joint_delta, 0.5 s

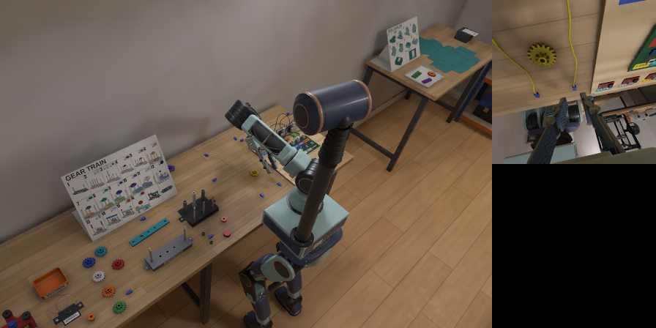R joints -21 66 -48 95 24 78 -44, 342 -134 78, -70 -8 -71, 13 -99 -1, 32. Torso joints 394. Base. Camera -479 892 1384, 49 -51 -71, -65 -76 9

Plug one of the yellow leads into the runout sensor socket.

R515509510529517470502500 B500500500
